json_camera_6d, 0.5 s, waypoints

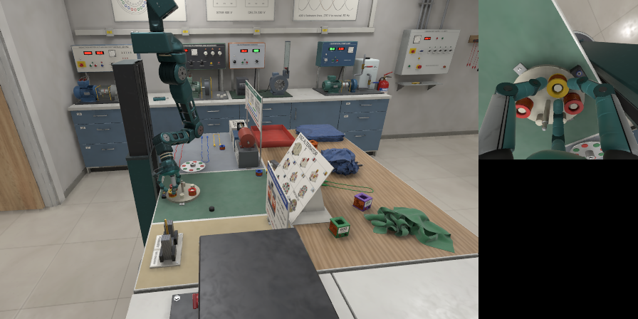R -332 145 1345, 0 91 42, -51 -36 78, 40, tips 0 -30 152, 22 13 152, -26 15 152. Base. Camera 752, -1 -91 -42
{"arm": {"position": [-0.332, 0.145, 1.345], "rotation": [-0.860, 0.218, -0.462, -0.511, -0.359, 0.781], "gripper": 0.040, "thumb": [0.000, -0.030, 0.152], "index": [0.022, 0.013, 0.152], "middle": [-0.026, 0.015, 0.152]}, "base": [0.000, 0.000, 0.000]}

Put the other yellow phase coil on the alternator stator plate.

{"arm": {"position": [-0.297, 0.087, 1.333], "rotation": [-0.689, 0.342, -0.640, -0.725, -0.294, 0.623], "gripper": 0.059, "thumb": [0.000, -0.038, 0.152], "index": [0.033, 0.019, 0.152], "middle": [-0.033, 0.019, 0.152]}, "base": [0.000, 0.000, 0.000]}
